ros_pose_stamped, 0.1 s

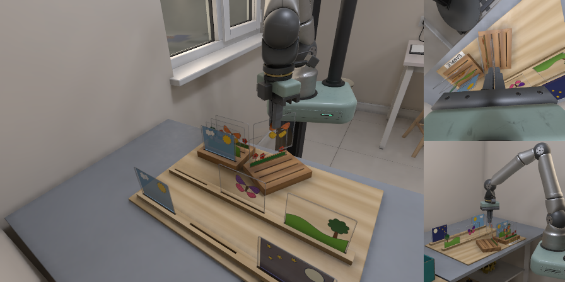R 456 -54 181, 0 0 -100, 77 63 0, 2. Base. Camera 1019 -27 493, -79 -29 -54, -29 95 -9
pose: {position: {x: 0.4564, y: -0.0544, z: 0.1809}, orientation: {x: 0.429, y: 0.903, z: 0.000, w: 0.002}}
gripper: {position: 0.0025}
base: {forward: 0.0000, left: 0.0000, turn_left: 0.000}

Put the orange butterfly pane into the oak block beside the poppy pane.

pose: {position: {x: 0.4493, y: -0.0513, z: 0.1483}, orientation: {x: 0.427, y: 0.904, z: 0.002, w: 0.002}}
gripper: {position: 0.0002}
base: {forward: -0.0001, left: 0.0000, turn_left: 0.000}
